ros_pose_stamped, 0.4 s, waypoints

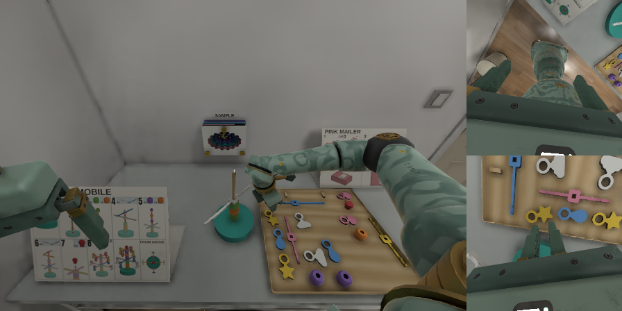R 421 -347 124, -3 -33 -94, -99 11 -1, 17. L 325 123 398, 0 0 -100, 0 -100 0, 110. Base. Head -27 34. Camera 136 -41 616, 73 -38 -57, -46 -89 0
right_pose: {position: {x: 0.4207, y: -0.3465, z: 0.1238}, orientation: {x: 0.655, y: -0.736, z: 0.118, w: 0.123}}
right_gripper: {position: 0.0166}
left_pose: {position: {x: 0.3254, y: 0.1235, z: 0.3983}, orientation: {x: -1.000, y: 0.000, z: 0.002, w: 0.001}}
left_gripper: {position: 0.1100}
base: {forward: 0.0000, left: 0.0000, turn_left: 0.000}
head: {pan: -0.478, tilt: 0.600}

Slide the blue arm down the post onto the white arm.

right_pose: {position: {x: 0.4889, y: -0.4453, z: 0.0730}, orientation: {x: 0.512, y: -0.849, z: 0.067, w: 0.112}}
left_pose: {position: {x: 0.3255, y: 0.1236, z: 0.3982}, orientation: {x: -1.000, y: 0.000, z: 0.002, w: 0.001}}
